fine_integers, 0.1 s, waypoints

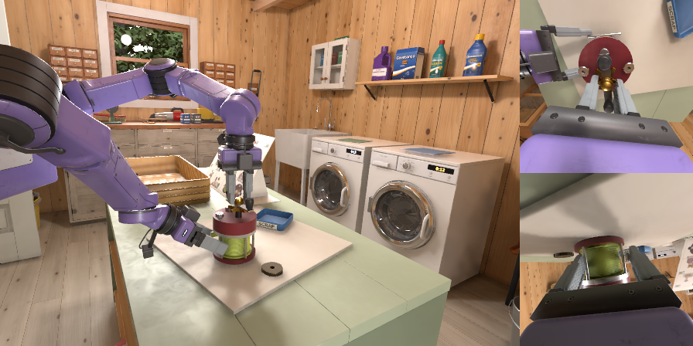R 492 203 51, 66 49 -56, -60 80 0, 79. L 552 208 168, 0 0 -100, 89 45 0, 30. Base. Camera 651 -466 394, -7 97 -23, 100 8 4
49206,20317,5130,-6897,20810,3636,7936,55188,20839,16776,16413,26768,11,2973,0,0,0

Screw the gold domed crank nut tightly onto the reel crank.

49221,20293,5165,-6895,20804,3636,7006,55222,20865,16711,11364,29273,12,2973,20,-4,7
